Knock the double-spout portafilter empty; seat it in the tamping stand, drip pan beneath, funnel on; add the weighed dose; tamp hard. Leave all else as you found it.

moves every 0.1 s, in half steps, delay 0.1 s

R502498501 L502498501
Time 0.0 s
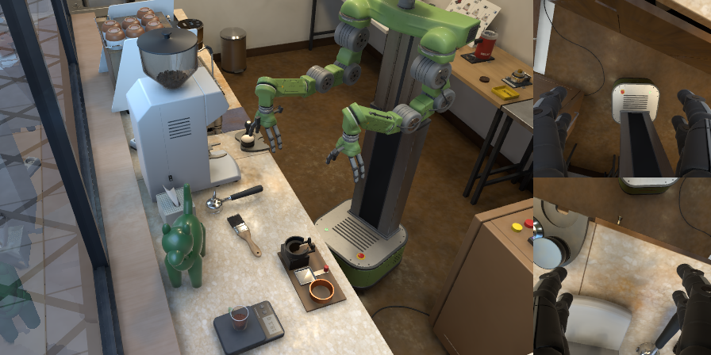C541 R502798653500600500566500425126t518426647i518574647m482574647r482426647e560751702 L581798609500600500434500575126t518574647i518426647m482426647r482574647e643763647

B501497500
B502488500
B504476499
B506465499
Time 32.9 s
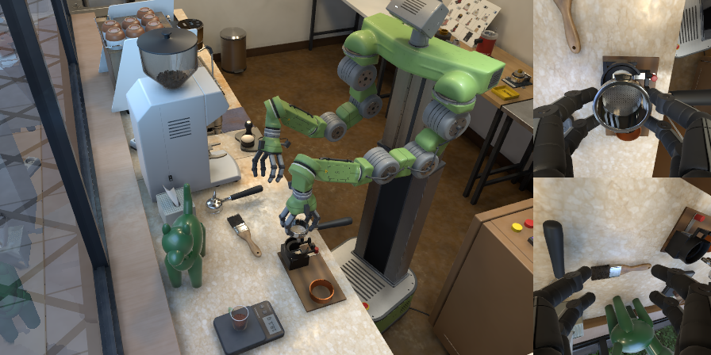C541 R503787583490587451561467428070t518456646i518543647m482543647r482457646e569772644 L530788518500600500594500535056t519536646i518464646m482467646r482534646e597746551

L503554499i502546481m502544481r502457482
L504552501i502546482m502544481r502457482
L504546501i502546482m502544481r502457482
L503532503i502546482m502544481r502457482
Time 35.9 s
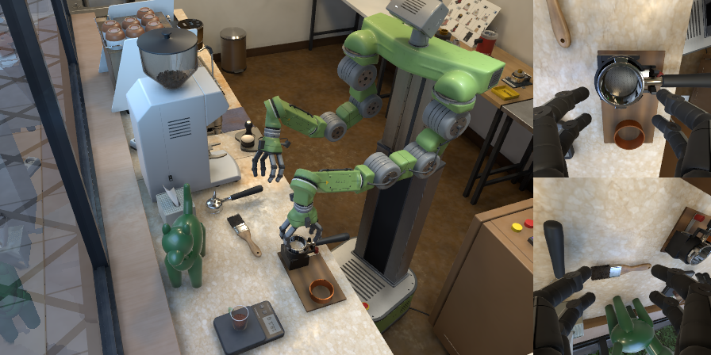C541 R503787583490587451561467428070t518456646i518543647m482543647r482457646e569772644 L533796513501600501594499534084t518550646i518451647m482451647r482549647e599750549

L550504414e516508459
L550506414r500501500
L547518420
L542532428497500501500
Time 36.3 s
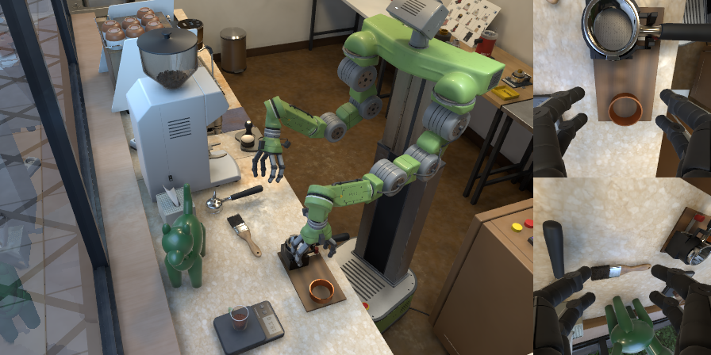C541 R504788582490587451561467428070t518456646i518543647m482543647r482457646e569773644 L543797495501600501594499534090t518553646i518447646m482447647r482552647e602750540

L534558449
L523572468497498503500
L512550485
hold
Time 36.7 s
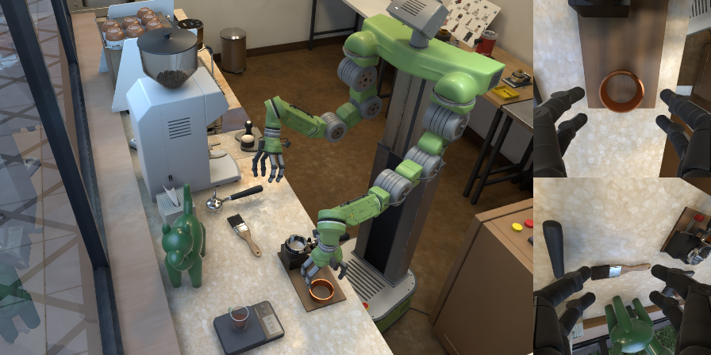C541 R504787582490587451561467428070t518456646i518543647m482543647r482457646e569773644 L550809483500600501594500534090t518553646i518447646m482447647r482553647e606756535

hold
L500498504
hold
hold
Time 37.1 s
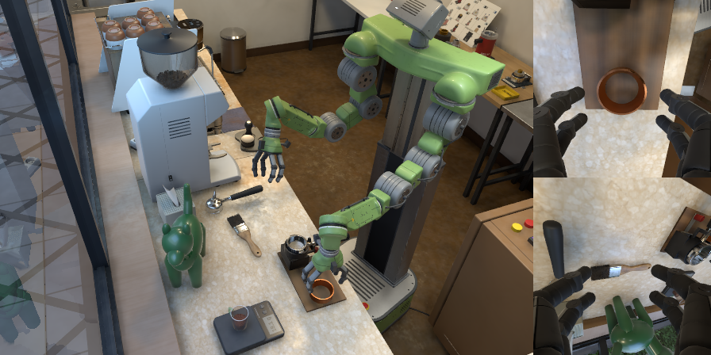C541 R503787583490587451561467428070t518456646i518543647m482543647r482457646e569773644 L550811482499600500594501534090t518553646i518447646m482447647r482553647e606758535

hold
L501500503
hold
L501498503
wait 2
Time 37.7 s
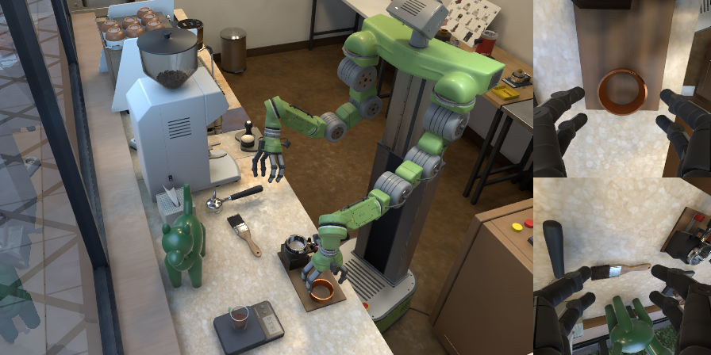C541 R503787583490587452561467428070t518456646i518543647m482543647r482457646e569773644 L550811482499600500594501534090t518553646i518447646m482447647r482553647e606758535

L501520503t500499500i500502500m500501500r500499500
L499540502t500491500i500513500m500513500r500487500
L499546502501500498500t500497500i500503500m500502500r500498500
L500540500t500495500i500507500m500507500r500493500
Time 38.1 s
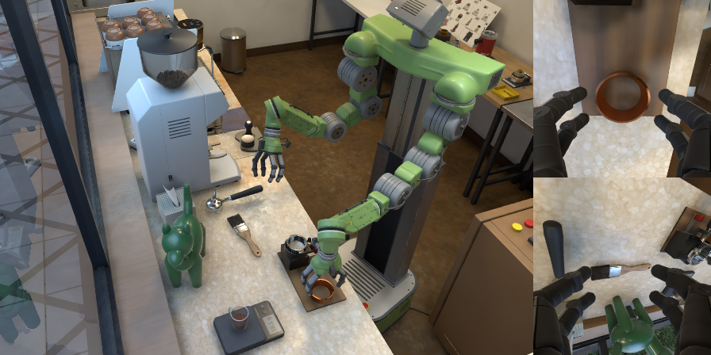C541 R504787583490587451561467428070t518456646i518543647m482543647r482457646e569773644 L549817482500600500594500534079t518548647i518453647m482453647r482547647e606760535

L502532501t500485499i500521498m500521498r500479498
L504522501t500499500i500505500m500505500r500495500
L504510501t500505500i500500501m500499500r500501500
Lt500492500i500518498m500517498r500481498
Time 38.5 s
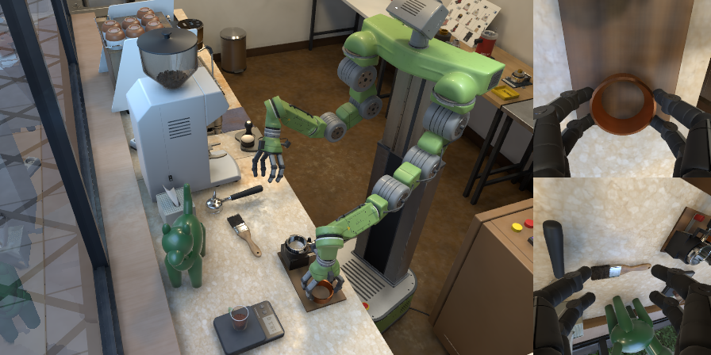C541 R504787583490587451561467428070t518456646i518543647m482543647r482457646e569773644 L549822482500600500594500534070t518544646i518458646m482459647r482543647e606762535

Lt500477497i500537491m500537491r500462491
Lt500466493i500548482m500548483r500451483
L501498503r500450482
hold
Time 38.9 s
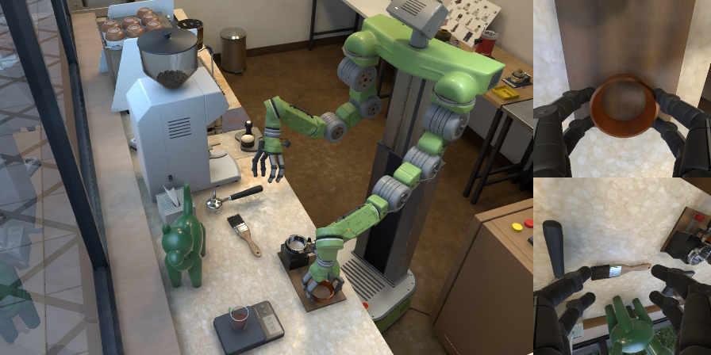C541 R503787582490587452561467428070t518456646i518543647m482543647r482457646e569773644 L549823482501600500594499534065t519543647i518462646m482462646r482542646e606762535

Lt499470493i500545483m500544484
Lr500451483
L502490501
L501456503
L500420506
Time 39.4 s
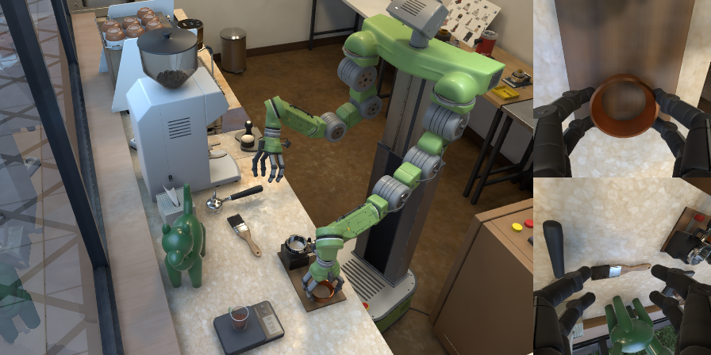C541 R504787583490587452561467428070t518456646i518543647m482543647r482457646e569773644 L549823482500600500594500534065t519542646i518462646m482462646r482542646e606762535

L493404519e492466503
L485408533
L474426552
L462444571
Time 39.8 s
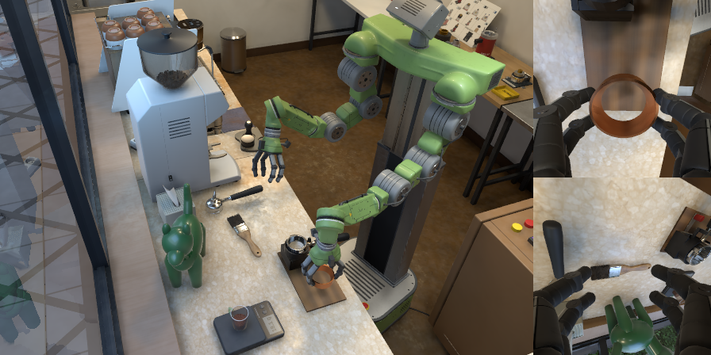C541 R504787582490587452561467428070t518456646i518543647m482543647r482457646e569772644 L548805486500600500594500534065t519542646i518462646m482462646r482542646e605755537

L456462582
L455476586500500500500
L458486583
Re498498499 L460492577e480498531
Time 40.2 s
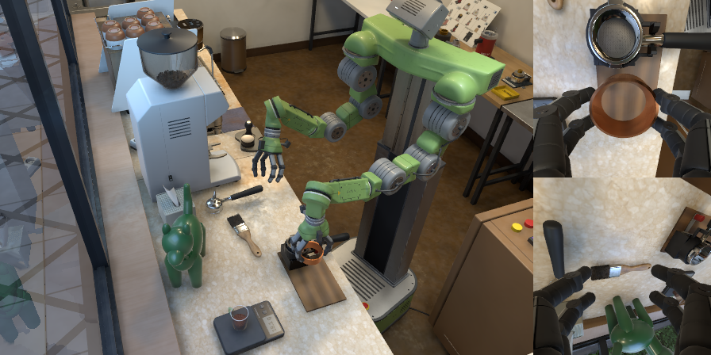C541 R503787583490587452561467428070t518456646i518543647m482543647r482457646e569772644 L538796502500600499594500534065t519542646i518462646m482462646r482542646e601751544

L467502565
L475510550
L487518529
L497522514
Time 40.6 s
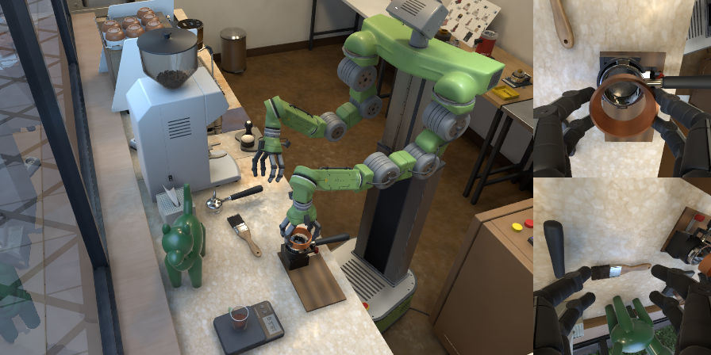C541 R503787583490587452561467428070t518456646i518543647m482543647r482457646e569772644 L530796517500600499594500534065t519542646i518462646m482462646r482542646e598751551

L500520504
L502512501
L503508499
L504508501
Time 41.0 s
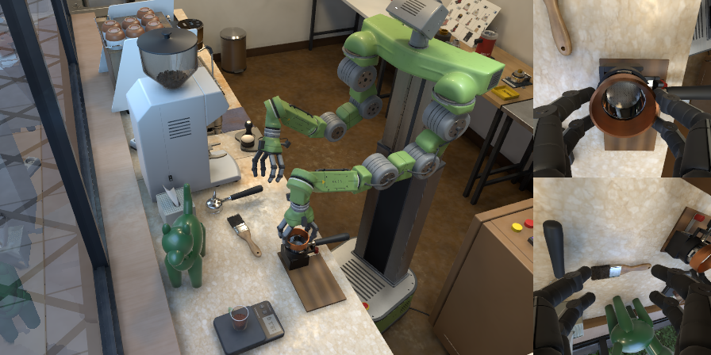C541 R503787583490587451561467428070t518456646i518543647m482543647r482457646e569772644 L529801518500600500594500534065t519542646i518462646m482462646r482542646e598753552

hold
hold
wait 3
L503498499
L504498500
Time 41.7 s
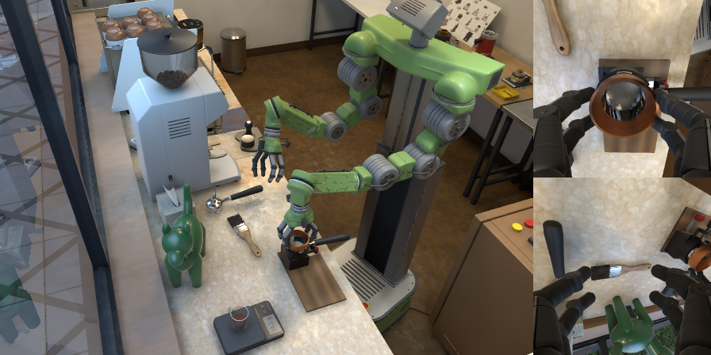C541 R503787583490587451561467428070t518456646i518543647m482543647r482457646e569772644 L529802518500600500594500534065t519542646i518462646m482462646r482542646e598754552

L504498500
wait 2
Lt499477496i501536490m501535490r501462490
Lt500492499i500513498m500512498r500486498
Lt500501500i500499500m500499500r500501500
Lt500501500i500499500m500499500r500501500
Lt500502500i500499500m500499500r500501500
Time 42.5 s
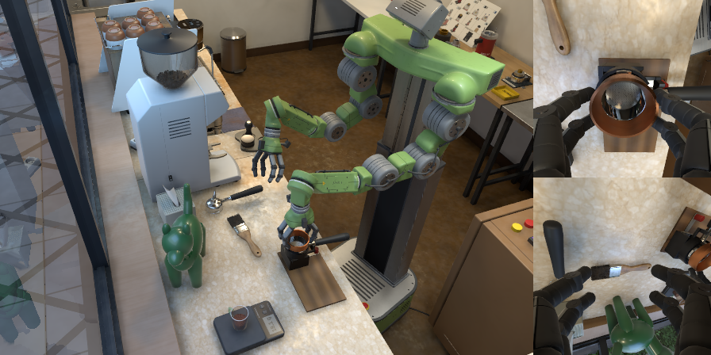C541 R503787583490587451561467428070t518456646i518543647m482543647r482457646e569772644 L530802518500600500594500534069t519544646i518460646m482460646r482544646e598754552

Lt500502500i500499500m500499500r500501500
Lt500505500i500493500m500493500r500505500
Lt500507500i500489500m500488500r500508500
Lt499505500m500490500r500507500
Lt499501500i500495500m500495500r500503500
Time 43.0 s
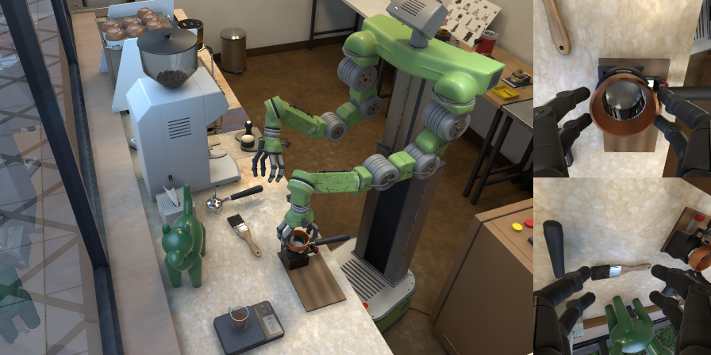C541 R503787583490587451561467428070t518456646i518543647m482543647r482457646e569772644 L530802518500600500594500534083t519551647i518452647m482452647r482550647e598754552

Li500499500
Lt500499500r500499500
Li500501500
hold
L502494501
L502470501
L503444499t500498500i500503500m500503500r500497500
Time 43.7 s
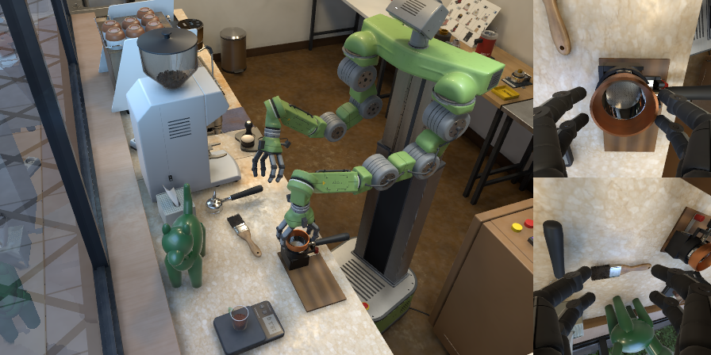C541 R503787583490587451561467428070t518456646i518543647m482543647r482457646e569772644 L530801518500600500594500534085t518550647i518449647m482449647r482551646e598753552

L505432491502496505500t500492500i500508500m500508500r500491500
L505438481508490512500t500499500i500502500m500502500r500498500
L507466453519478524500t500491500i500513500m500513500r500487500
L510498429528468534500t500502500i500502500m500502500r500498500
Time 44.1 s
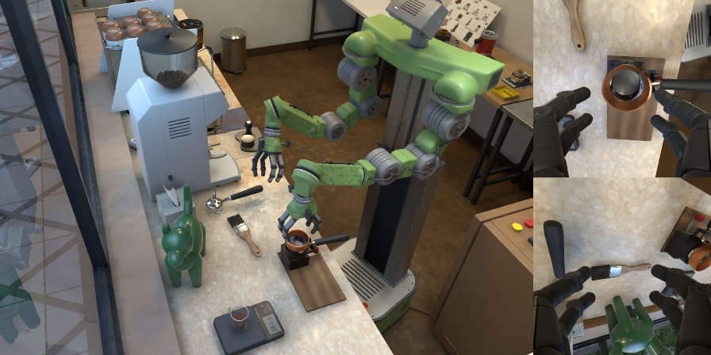C541 R503787583490587451561467428070t518456646i518543647m482543647r482457646e569772644 L529788515493600504592505540077t518546647i518454647m482454647r482546647e599746550

L512514417529462541500t500496500i500505500m500505500r500495500
L514516418529460543500t500498500i500502500m500502500r500498500
L516514423529460543500t500495500
L517514427529460543500t500498500i500504500m500504500r500496500
